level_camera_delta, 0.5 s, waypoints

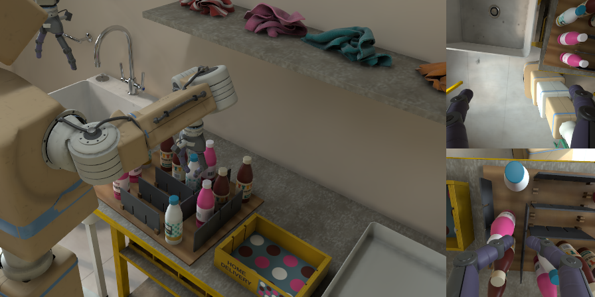R -39 822 1026, 0 100 0, -79 0 61, 15, tips 0 -18 145, 0 15 146. L -497 598 1278, 0 100 0, 89 0 -46, 126, tips 0 75 146, 0 -74 147. Base. Camera 1051, 4 58 81, 100 -7 0

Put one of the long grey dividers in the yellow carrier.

R500500501500500500502t500500500i500503501 L500500502500500500500 B567516485
